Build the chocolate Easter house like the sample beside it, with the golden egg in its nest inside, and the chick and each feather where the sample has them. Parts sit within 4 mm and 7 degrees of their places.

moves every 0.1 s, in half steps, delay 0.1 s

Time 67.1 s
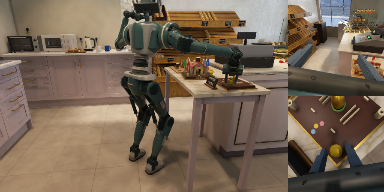C520 R643581537520589542591499458044e558520509 L512471747593512534530523408110e439535734

R491440505
R489434523500498500500
R489432550500494500500e496484498
R487432572500492500500e503488499
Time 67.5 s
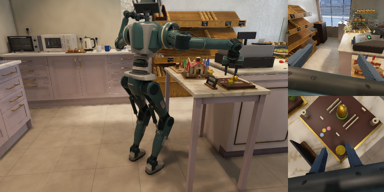C520 R641566542519588542592499460044e556516508 L512471747593512534530523408110e439535734

R486434582501492498500
R485438586502492501500
R482446591502492501500
R480456595502492501500e530494503
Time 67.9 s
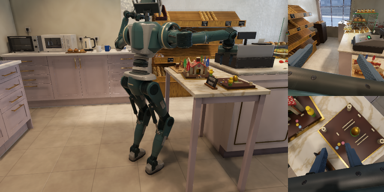C520 R638554558517588544593499464044e558513508 L512471747593512534530523408110e439535734

R480470599503492499500e538496505
R480484604503490499488e547494510
R477494605502490501500e555496511
R477500605500490500500e562494515
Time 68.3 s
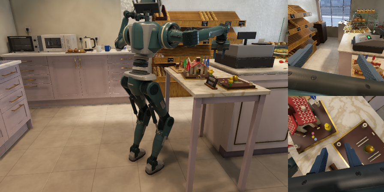C520 R633548584514588546596499472033e569511510 L512470747593512534530523408110e439535734

R475502606500490500500e567494517
R476500604502492501500e574494527
R476500604503492499500
R476502604503490499500
